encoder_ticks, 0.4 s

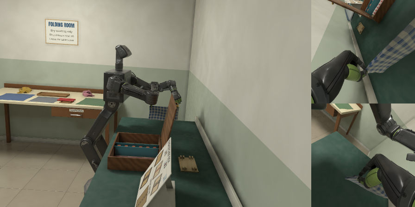R joints 78 18 -82 117 81 -61 -1, 301 95 217, 1 1 -100, -14 99 1, 0, tips 15 29 124, 18 43 123, 6 45 63, -10 43 56, -22 42 51. L joints 57 39 -49 102 72 -70 -40, 529 120 217, 37 5 -93, -14 99 0, 0, tips 16 -41 123, 16 -56 124, 6 -45 62, -10 -43 56, -22 -42 51. Torso joints 476. Base. Camera 568 -2193 777, -10 97 -23, 99 11 6
2931,2255,1115,3377,2970,1349,2037,0,15,29,124,18,43,123,6,45,63,-10,43,56,-22,42,51,2692,2497,1493,3210,2869,1253,1589,0,16,-41,123,16,-56,124,6,-45,62,-10,-43,56,-22,-42,51,476,0,0,2048

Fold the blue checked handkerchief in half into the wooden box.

2944,2284,1133,3418,2992,1334,2051,0,16,42,120,19,35,119,6,45,63,-11,42,56,-22,42,51,2708,2481,1485,3246,2841,1236,1635,0,17,-48,120,17,-49,121,6,-44,63,-11,-42,56,-22,-42,51,476,0,0,2048
